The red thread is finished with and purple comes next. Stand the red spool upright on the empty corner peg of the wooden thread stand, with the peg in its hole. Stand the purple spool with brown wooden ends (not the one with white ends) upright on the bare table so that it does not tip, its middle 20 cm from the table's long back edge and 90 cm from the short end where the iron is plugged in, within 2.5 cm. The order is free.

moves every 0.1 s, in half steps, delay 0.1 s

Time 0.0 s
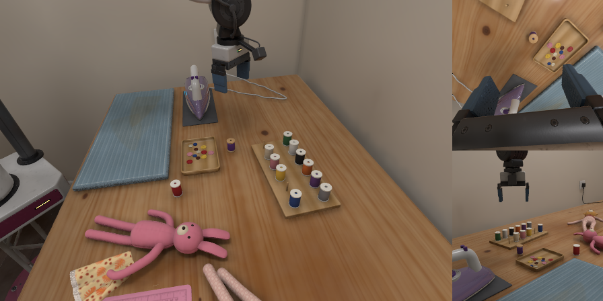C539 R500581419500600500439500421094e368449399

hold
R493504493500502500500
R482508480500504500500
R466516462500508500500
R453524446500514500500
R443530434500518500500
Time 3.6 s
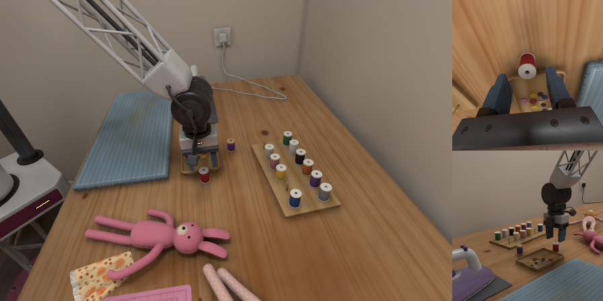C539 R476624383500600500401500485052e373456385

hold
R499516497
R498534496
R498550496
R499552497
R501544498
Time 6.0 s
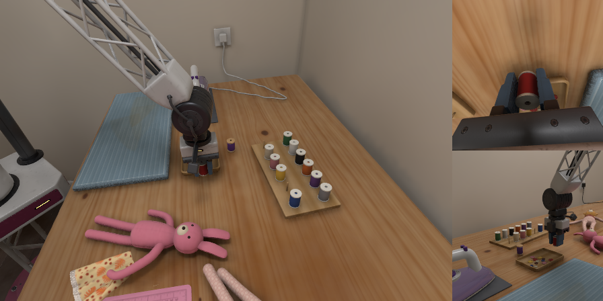C539 R476627382501600500401501485027e375458385

R500466500
R500484500
hold
hold
R516496511
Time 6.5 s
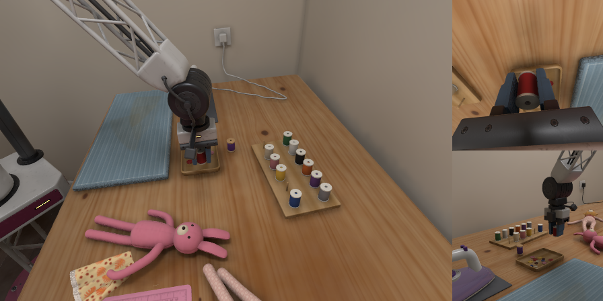C539 R476619382500600500401500485027e370454385

R538492526
R562488540
R579486552500498500500
R589490561
R594494565500498500500
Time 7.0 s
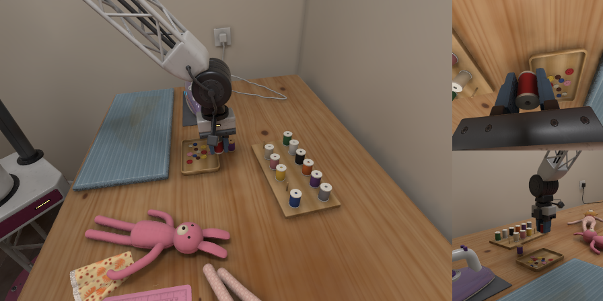C539 R490616391500600500401500484027e376457388

R597500564
R595506563500498500500
R589512561
R582516557501498498500
R564514541501498498500
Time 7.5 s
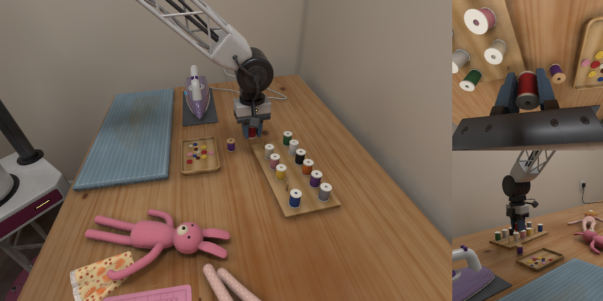C539 R515617408499600500401499483027e392467396

R543512529
R521506515
hold
hold
hold
hold
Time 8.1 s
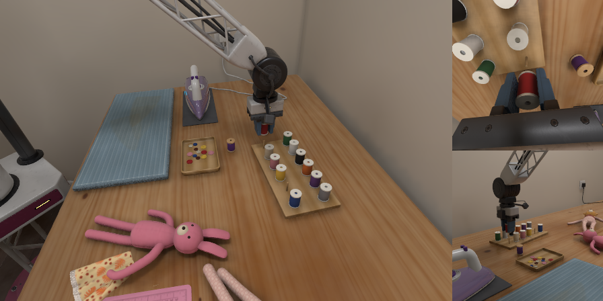C539 R522619413500600500402500482027e399473400

hold
hold
R499500497
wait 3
R503516499
R505530496
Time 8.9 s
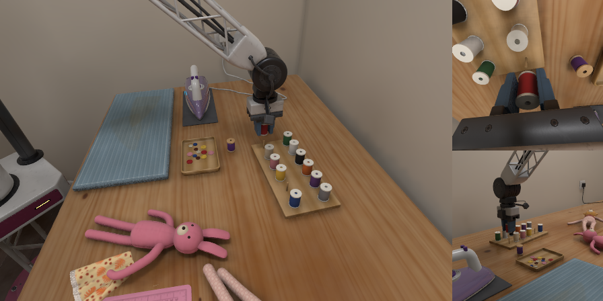C539 R522619413500600500402500482027e399473399

R502532497
R501522498
R500520500
R500520500
R500528500
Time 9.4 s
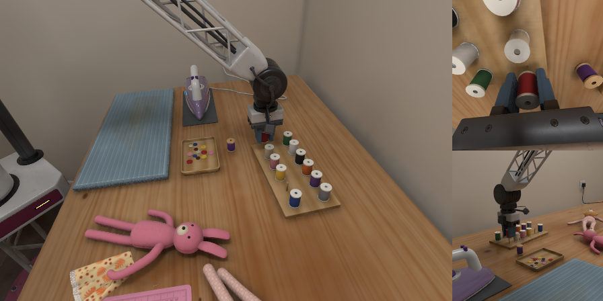C539 R523627413500600500402500482027e403477399

R500538500
R500536500
R500524500
R500512500
hold
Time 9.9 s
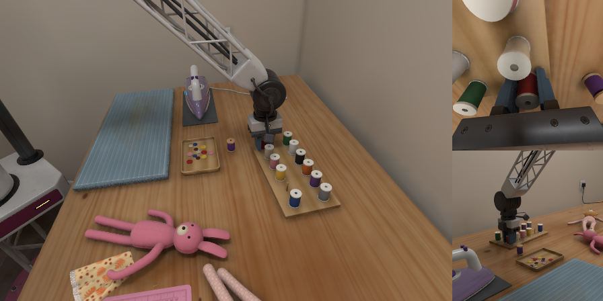C539 R523634413500600500402500482027e406480400

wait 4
R502502501
hold
hold
hold
R500502500500500500525
hold
hold
hold
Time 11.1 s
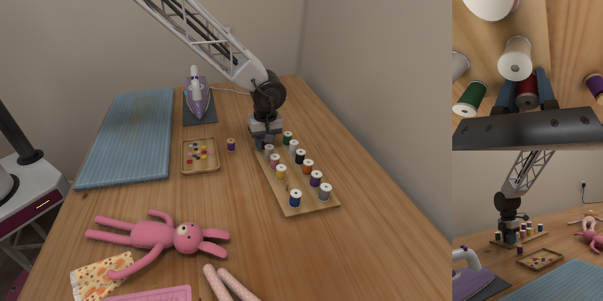C539 R523634413500600500402500482027e406481400

hold
hold
hold
hold
R500490500
R500472500
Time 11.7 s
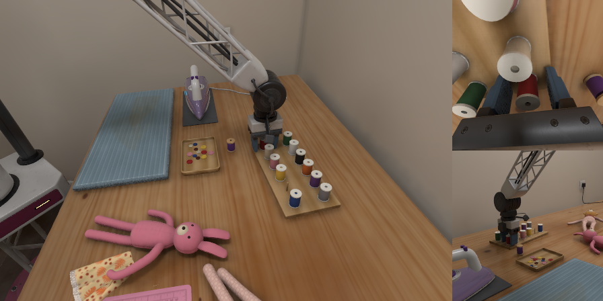C539 R523634413500600500402500482052e406481400

R497448501
R494426501
R476420503
R447430507
R418458509
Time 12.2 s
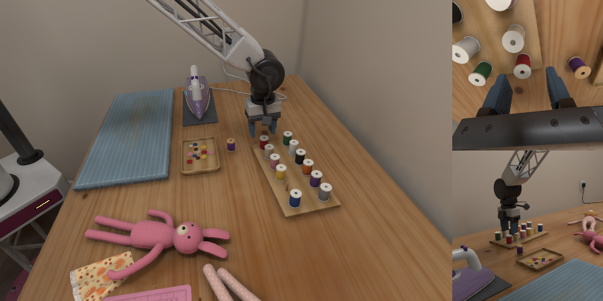C539 R519618413500600500402500482052e399473399

R406486510
R408518510
R424542508e479482505
R449550507
R476544503
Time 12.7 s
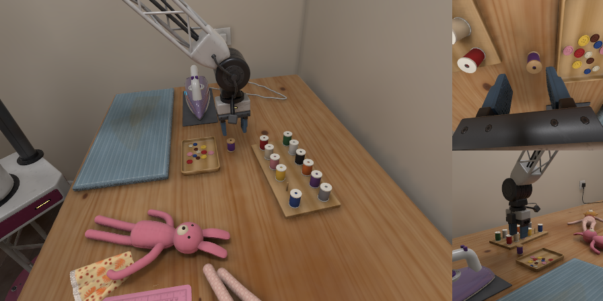C539 R498620415500600500402500482052e385463400

R492532502
hold
hold
hold
hold
R502516501
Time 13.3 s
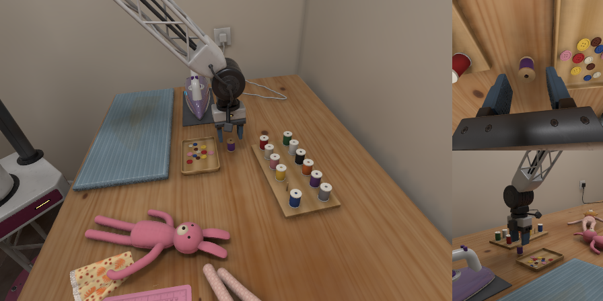C539 R496625416500600500402500482052e387464401

R502532501
R502544501
R502546501
R500540500
R500530500
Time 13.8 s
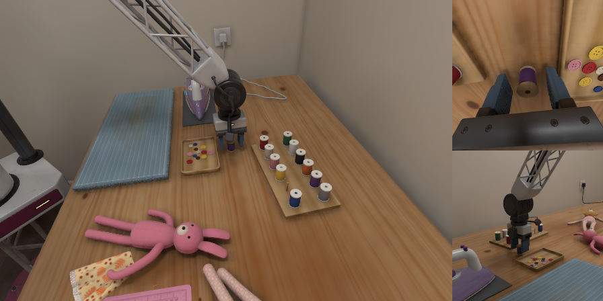C539 R496635416500600500402500482052e392468401

R500514500
hold
hold
R500500500500500500460
R500500500500500500460
R500500500500500500460
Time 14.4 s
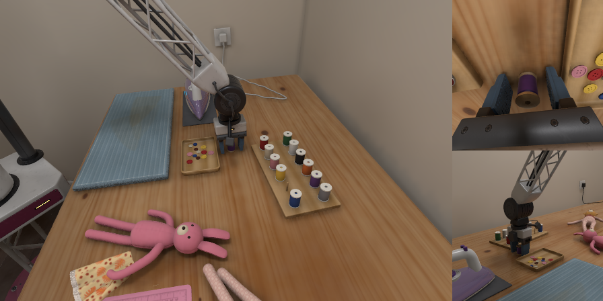C539 R496637416500600500402500482052e394470402

hold
R500500500500500500462
hold
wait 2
R500490500
R500470500
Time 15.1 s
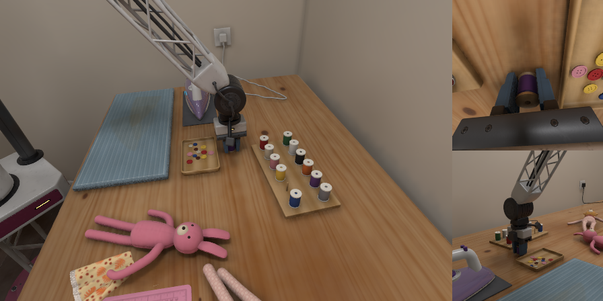C539 R496637416500600500402500482027e394470402

R500446500
R500426500
R500426500
R500440500
R500466500
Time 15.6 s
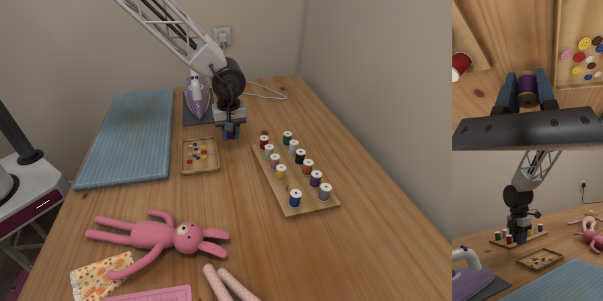C539 R496623416500600500402500482027e386463401

hold
R500496500
hold
hold
R515498486
R530496470
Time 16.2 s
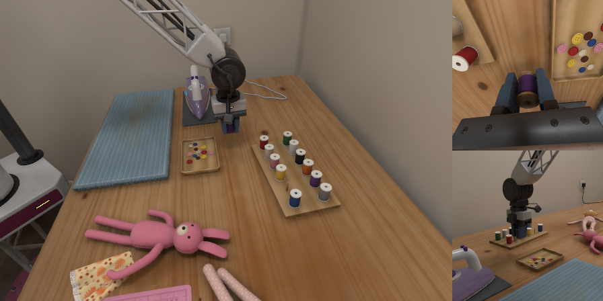C539 R496619416500600500402500482027e383461400

R550494449
R564492435
R574492424
R578490422
R579494421
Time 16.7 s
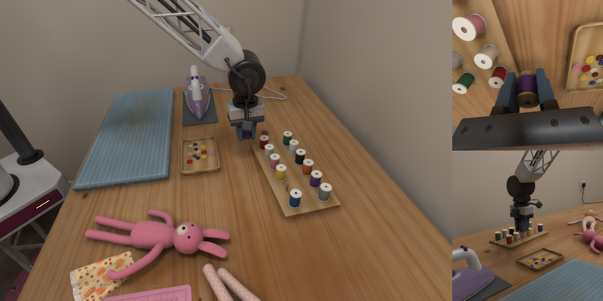C539 R510617402500600500402500482027e391466394

R578492422
R578494422
R579494421
R579498421
R579498421
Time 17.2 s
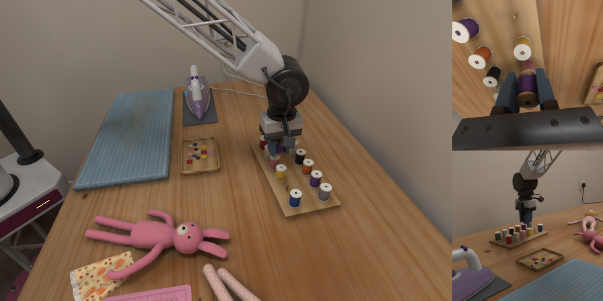C539 R531615382500600500402500482027e403475385

R578500422
R579502421
R578504422
R578506422
R575520426
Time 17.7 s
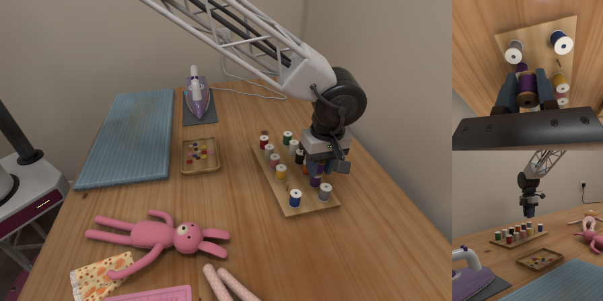C539 R552615361500600500402500482027e416488374

R570538429
R551564450
R529584469
R512578486
R504560498
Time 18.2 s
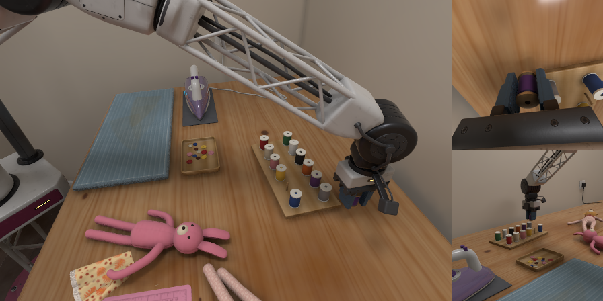C539 R567627346500600500402500482027e429506366

R501538503
R497528501
R500512500
hold
hold
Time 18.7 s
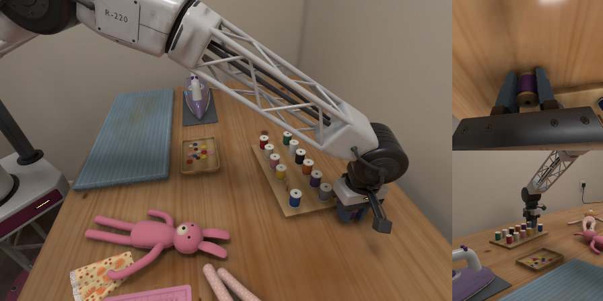C539 R567638345500600500402500482027e432511366

hold
R500500500500500500525
hold
hold
hold
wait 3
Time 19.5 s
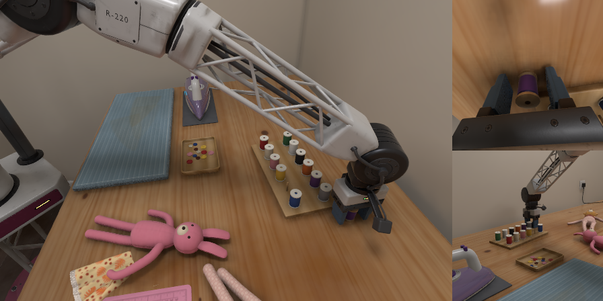C539 R567638345500600500402500482052e432511366

hold
R500490500
R500470500
R500444500
R500420500
R500404500
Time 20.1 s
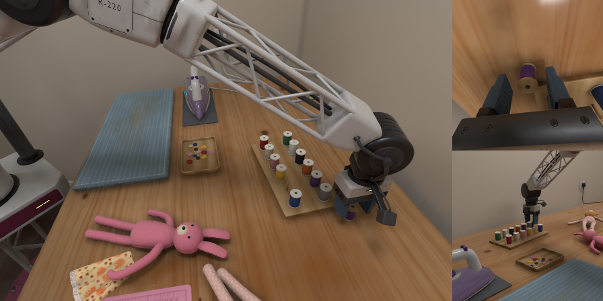C539 R567629345500600500402500482052e431508366

R500400500
R500418500
R500440500
R500464500
hold
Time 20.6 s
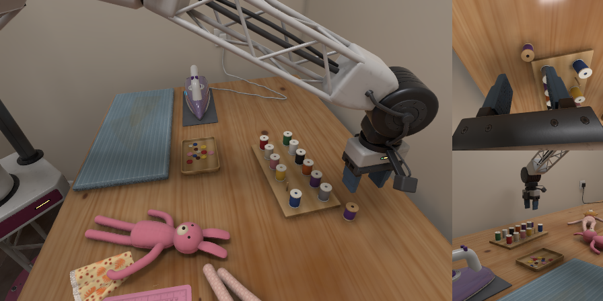C539 R567608345500600500402500482052e425498367

hold
hold
R500500500
hold
hold
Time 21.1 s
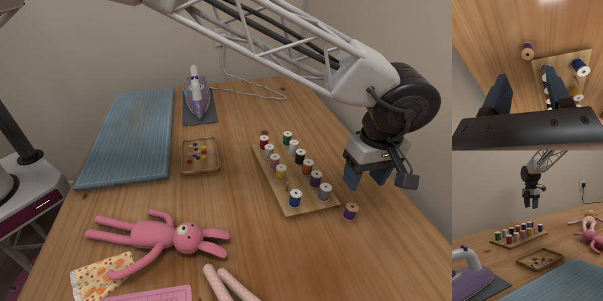C539 R567608345500600500402500482052e424498367

hold
hold
hold
hold
hold
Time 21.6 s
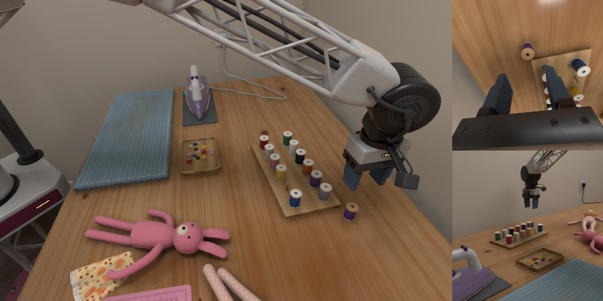C539 R567608345500600500402500482052e424498367

done
